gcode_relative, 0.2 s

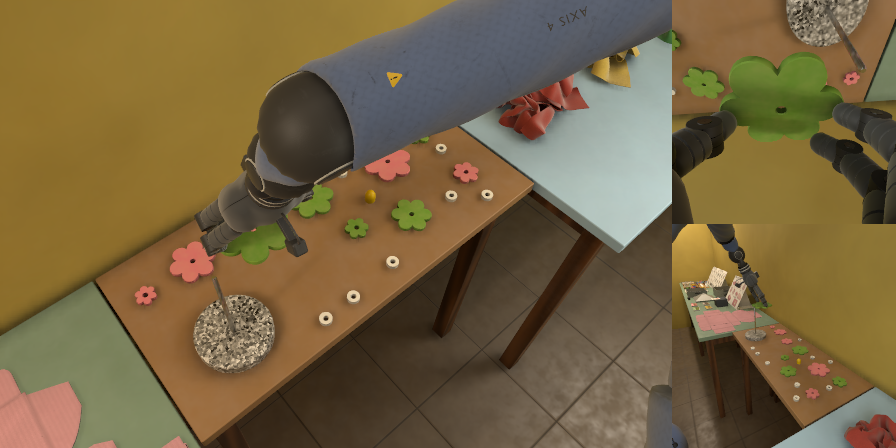R 564 -626 264, 33 -32 -88, 76 64 5, 76, tips 0 -54 177, 15 53 178, -15 36 177. Base. Camera 378 -192 893, 8 -57 -82, -99 -13 0

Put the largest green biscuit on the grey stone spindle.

G91 G1 X2.2 Y2.2 Z-0.3 A0.0 B0.0 C0.0 S61.0
